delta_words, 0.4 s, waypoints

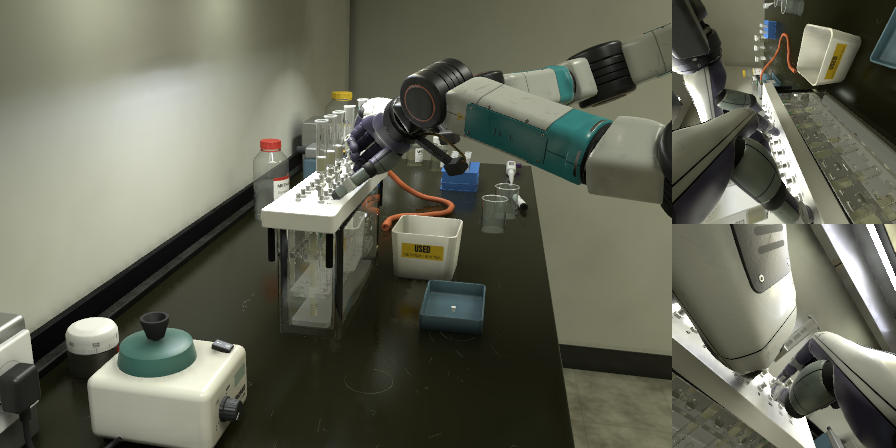R 34 228 1104, -49 82 31, -81 -56 20, 0, tips 16 39 122, 17 57 121, 7 32 71, -8 28 64, -17 31 56. L 22 247 1002, -71 70 13, -20 -2 -98, 66, tips 13 11 121, 15 -104 118, 6 -36 87, -8 -32 78, -18 -32 71. Camera 441, 0 29 96, 100 -1 0

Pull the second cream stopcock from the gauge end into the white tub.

R left 2 up 6 near 2 tipleft 1t505534480i506471486m500500500r500500499l500500501 L left 1 down 15 near 2 tipaway 1 tipright 1 close 15t521497500i502501501m500500500r500500500l500500500
